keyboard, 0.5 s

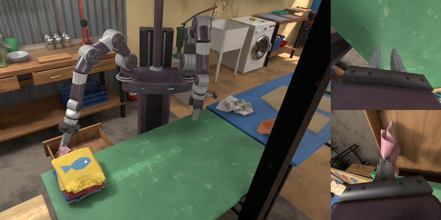R -493 883 971, -26 88 -38, 77 43 46, 3. L 207 736 1080, -3 100 0, -4 0 -100, 30. Base. Camera 1709, 3 55 84, 100 -6 0

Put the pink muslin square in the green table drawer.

R> d16 f31 w7 k1 j3 x1
